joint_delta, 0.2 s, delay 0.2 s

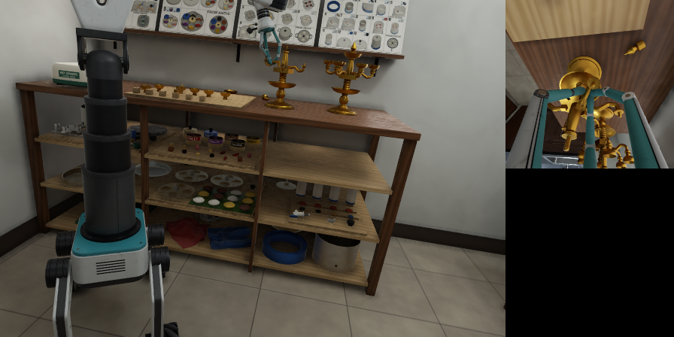R joints 63 81 -49 66 -119 110 -137, 391 -731 1003, -25 -24 -94, 44 -89 11, 5, tips 0 -16 198, 5 3 198, -3 3 199. Torso joints 375. Base. Camera -1089 -61 1016, 87 -37 -33, -35 -93 10

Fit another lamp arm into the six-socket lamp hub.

R500496503484513499489509t500517495i480488490m521486488 B500500500
